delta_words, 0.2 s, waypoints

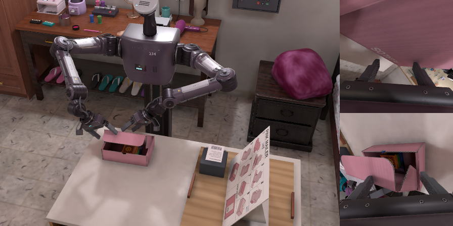R -296 1299 1432, 56 82 10, -81 52 28, 105. L -197 1344 1522, -72 70 -1, -55 -57 -61, 74. Base. Camera 1450, 1 63 78, 100 -1 0

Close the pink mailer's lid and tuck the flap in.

R left 3 down 2 near 22 tipnear 4 tipleft 1 L down 3 near 3 tipaway 0 B500500500
